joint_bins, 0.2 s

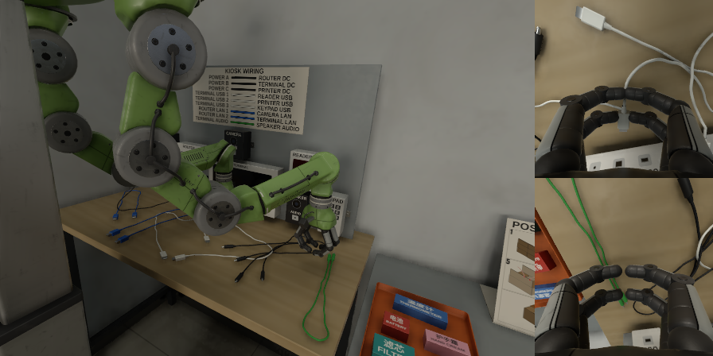R joints 30 -13 47 75 132 133 21, 426 -393 924, 5 0 -100, 17 99 0, 3, tips 19 -9 131, 18 10 130, -18 9 131, -18 -9 130. L joints -25 6 32 64 136 125 55, 500 0 898, 3 -1 -100, 29 96 0, 0, tips 19 7 130, 18 -5 130, -18 -14 130, -18 14 130. Torso joints 815. Base. Camera -247 -581 1336, 85 46 -28, 49 -87 6

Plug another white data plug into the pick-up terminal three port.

128 128 128 128 128 128 128 5 128 128 128 128 128 128 128 128 128 128 128 128 133 151 113 114 133 119 168 0 128 128 128 128 128 128 128 128 128 128 128 128 128 128 128 128
